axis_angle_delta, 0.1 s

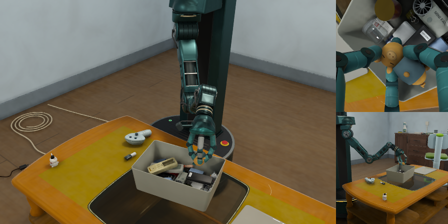R 513 390 144, 32 21 -92, -83 -40 -38, 26, tips 0 -24 152, 21 12 152, -13 8 152. Camera 1376 888 905, -69 -52 -50, -61 79 2

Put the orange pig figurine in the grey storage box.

position: -0.1 0.1 -0.4; rotation: 0.20 0.04 0.98 0.3; gripper: 1.1; thumb: 0.0 0.9 -0.4; index: -0.6 -0.7 -0.3; middle: 0.4 -0.6 -0.3
